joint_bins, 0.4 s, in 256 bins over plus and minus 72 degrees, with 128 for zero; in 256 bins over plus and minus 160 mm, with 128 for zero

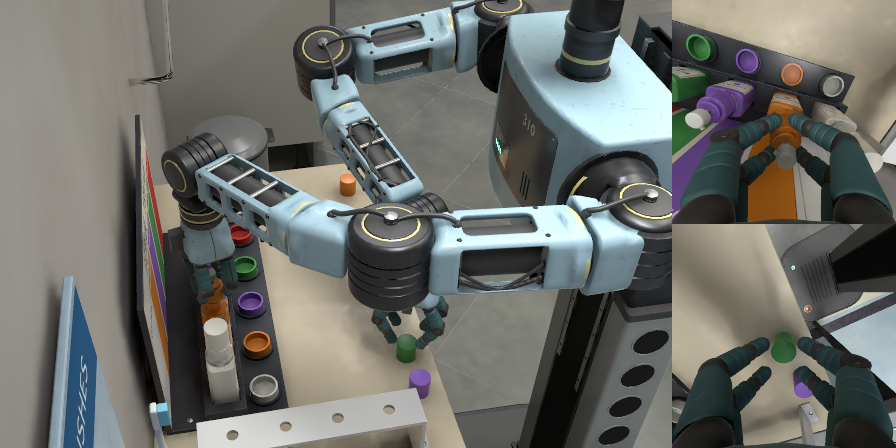R joints 85 7 -110 116 76 -74 -44, 262 36 858, 0 0 -100, -92 40 0, 28, tips 18 -22 131, 19 22 131, -19 22 131, -19 -22 131. L joints 90 3 -95 57 -88 85 160, 552 -7 958, 1 0 -100, -28 96 0, 5, tips 19 12 129, 19 -10 129, -19 -10 130, -19 12 130. Torso joints 716. Base. Camera 510 823 1789, -13 -74 -66, -99 17 0

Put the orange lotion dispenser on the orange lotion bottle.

128 128 128 128 128 128 128 63 128 128 128 128 128 128 128 128 128 128 128 128 128 128 128 127 128 128 128 0 128 128 128 128 128 128 128 128 128 128 128 128 128 128 128 128
